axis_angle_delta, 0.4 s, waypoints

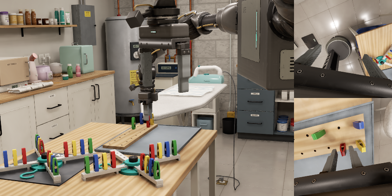R 442 -634 69, 0 0 -100, -35 -94 0, 31. L 383 311 355, 0 0 -100, 60 -80 0, 110. Base. Camera 400 1124 469, 2 -98 -17, -100 -2 -3

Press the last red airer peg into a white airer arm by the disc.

right position: 0.0 -0.1 -1.7; rotation: -0.58 -0.80 -0.11 0.1
left position: 0.0 0.0 0.0
